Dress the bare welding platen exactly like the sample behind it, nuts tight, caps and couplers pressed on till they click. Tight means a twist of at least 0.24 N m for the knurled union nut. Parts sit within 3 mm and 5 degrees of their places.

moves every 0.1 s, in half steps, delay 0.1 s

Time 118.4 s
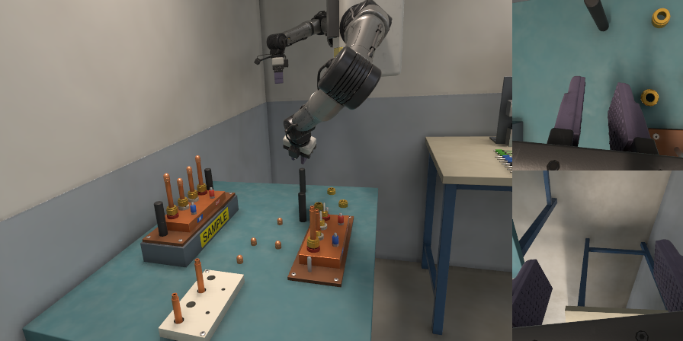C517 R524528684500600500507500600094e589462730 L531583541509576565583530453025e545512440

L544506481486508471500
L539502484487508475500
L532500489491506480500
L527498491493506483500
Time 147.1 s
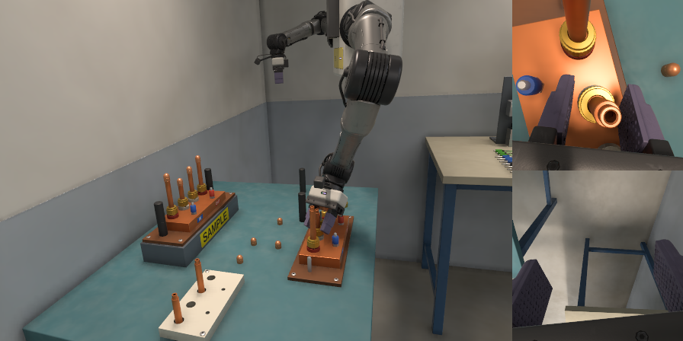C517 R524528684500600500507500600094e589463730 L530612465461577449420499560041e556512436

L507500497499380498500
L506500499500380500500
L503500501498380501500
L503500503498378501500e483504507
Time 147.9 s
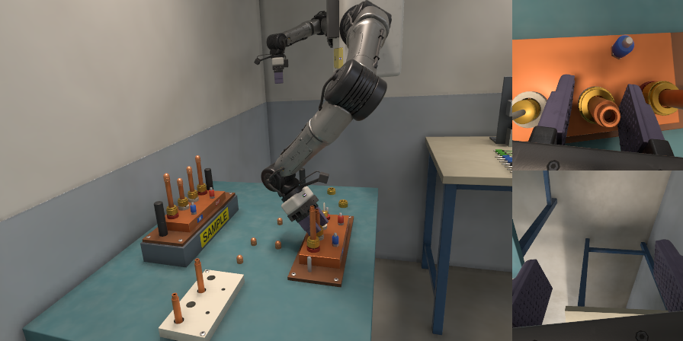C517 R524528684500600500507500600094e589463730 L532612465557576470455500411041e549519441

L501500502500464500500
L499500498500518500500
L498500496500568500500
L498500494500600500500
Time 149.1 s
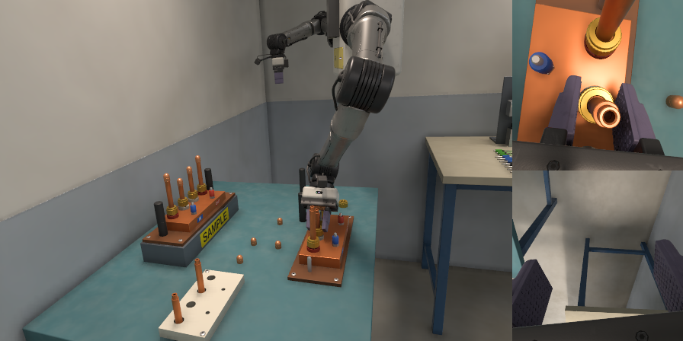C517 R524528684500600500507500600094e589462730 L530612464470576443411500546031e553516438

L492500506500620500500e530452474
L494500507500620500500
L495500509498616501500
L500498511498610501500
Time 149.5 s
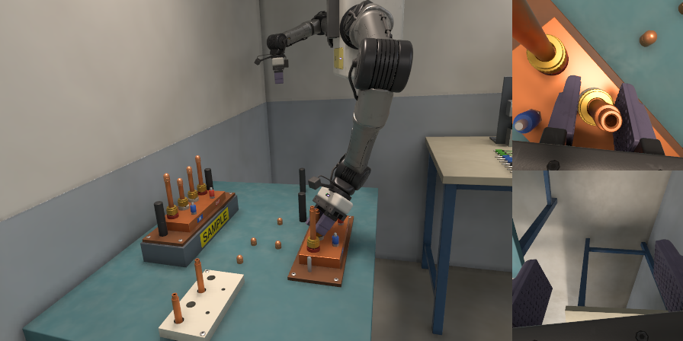C517 R524528684500600500507500600094e589463730 L528612465437576485476499597031e560507433

L504498509498600501500
L503498507498586501500
L504498505497566499500
L503500503497538499500
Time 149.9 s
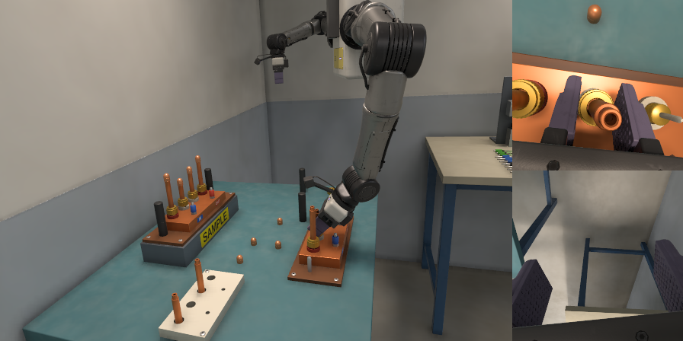C517 R524528684500600500507500600094e589463730 L528612467440576526540499592031e564500431

L503500501
hold
hold
L503500501500502500514
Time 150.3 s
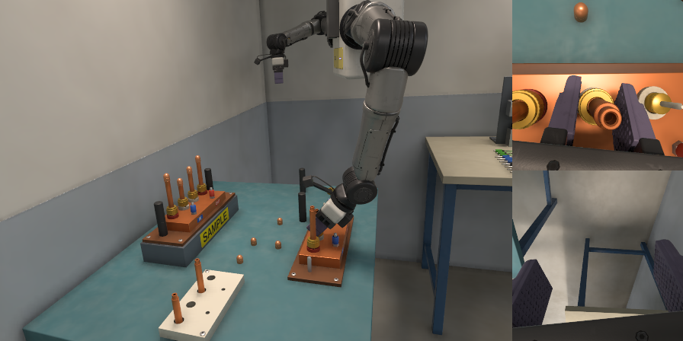C517 R524528684500600500507500600094e589462730 L529612467443576532548500587031e565499430

L503500501500502500511
hold
hold
hold
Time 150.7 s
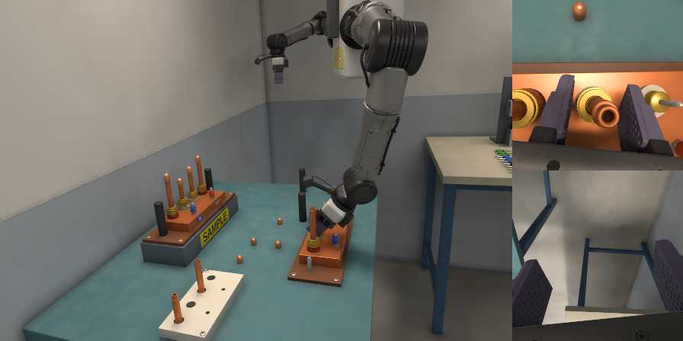C517 R524528684500600500507500600094e589462730 L529612467444576532549500587043e565499430

hold
L503496497
L515484489
L525464483
L529438481500496500500
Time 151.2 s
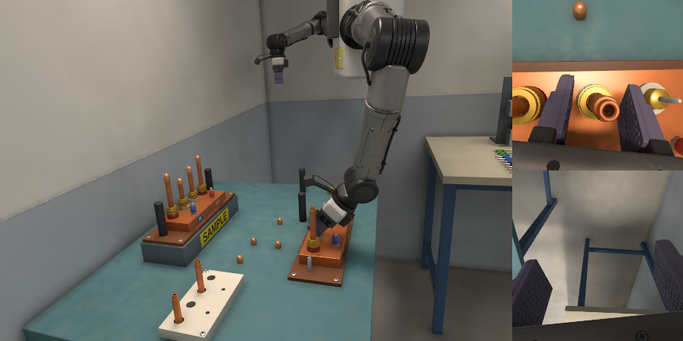C517 R524528684500600500507500600094e589463730 L530611466444576532549500587042e566497430

L517412484500490500490
L494390492500478500500
L472380495500468500500e571410498
L451382497500464500500e552416504
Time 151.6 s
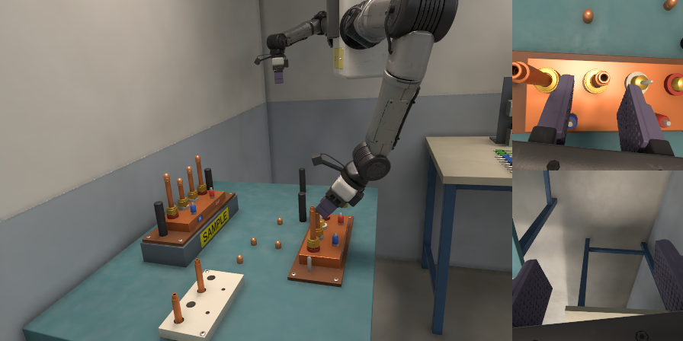C517 R524528684500600500507500600094e589463730 L533593463441576527542500591042e577481428

L432390494501462502500e525426507
L411406485500460500500
L398424476500460500500
L390444462500460500500
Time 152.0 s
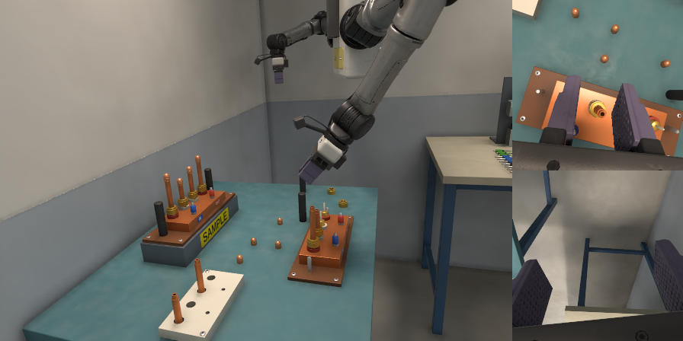C517 R524528684500600500507500600094e589462730 L523572462437576512519500598032e583466429

L389462447501458502500
L389482434501458502500
L394498423500460500500
L400510412500460500500
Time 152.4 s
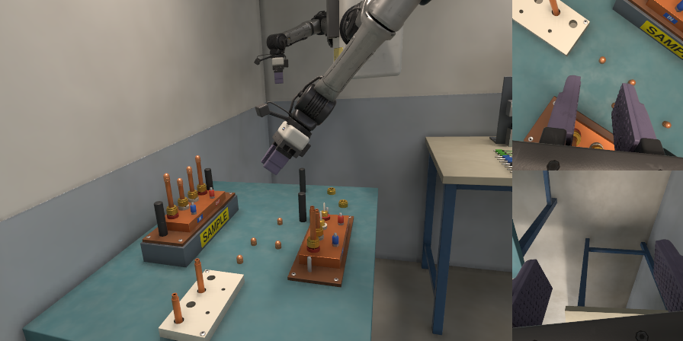C517 R524528684500600500507500600094e589462730 L497562450436576491486500599032e575466429

L406516405500458500500
L413520402500458500500
L415522401500458500500
L414522400500458500500
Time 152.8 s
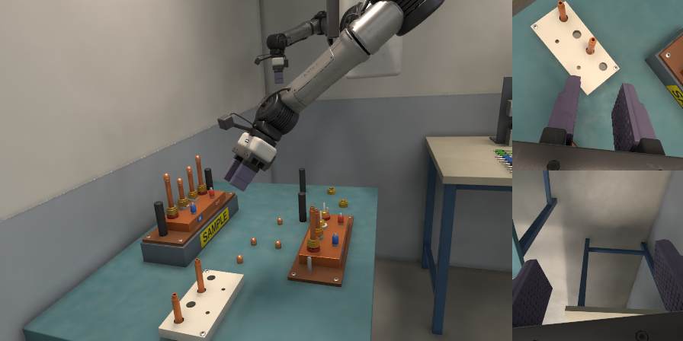C517 R524528684500600500507500600094e589462730 L479564433441577475461500592032e568480428

L415522401498458501500
L414522404498460501500e428604535
L416526414498464501500e416592547
L425530432498474501500
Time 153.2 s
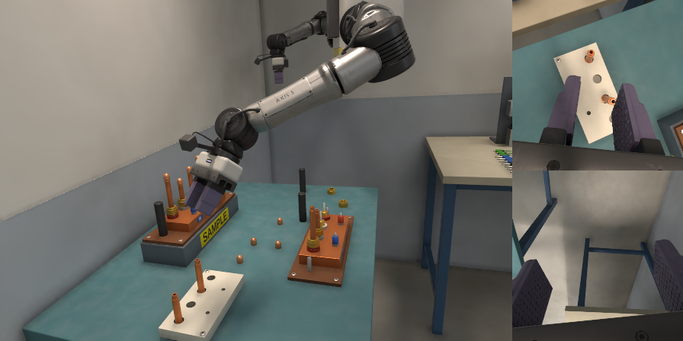C517 R524528684500600500507500600094e589462730 L460569409452577458433499574032e557502433

L443534453498482501500
L465534474498490501500
L482528488
hold
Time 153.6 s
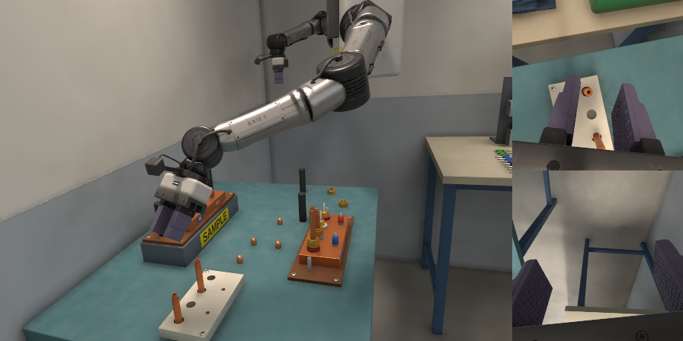C517 R524528684500600500507500600094e589462730 L448576398459577452423499564032e542515442

hold
L499500498
hold
hold
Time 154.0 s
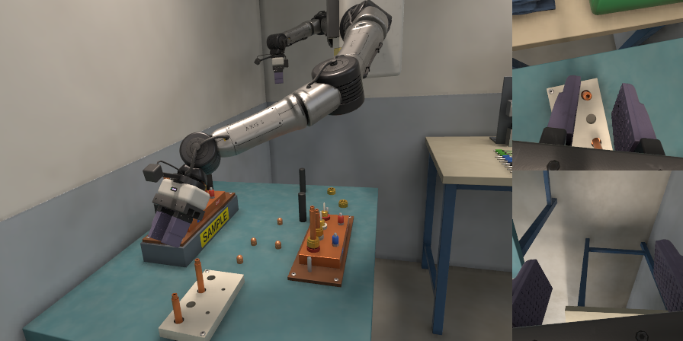C517 R524528684500600500507500600094e589462730 L447577398459577451423500564032e540516443

R500502500 L500502500
R500512500e500512500 L500510500e498512501
R500528500e500528500 L500526500e498528501
R500542500e500542500 L501544502e498540501
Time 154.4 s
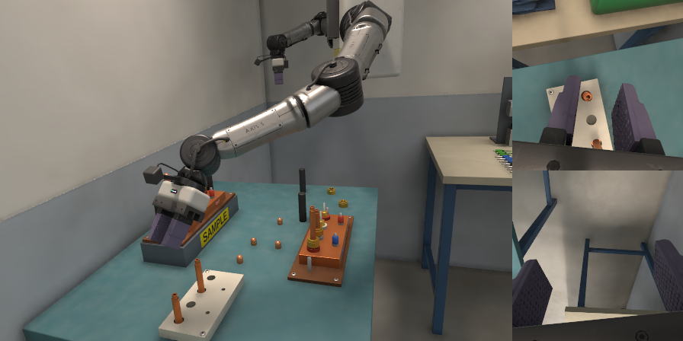C517 R524530684500600500507500600094e589463730 L447579398459577451423500564032e540517444

R500552500e498550501 L500554500e495546504
R500548500e498546501 L500548500e497544503
R500540500e500540500 L500540500e498540501
R500536500e502536499 L500534500e501538497
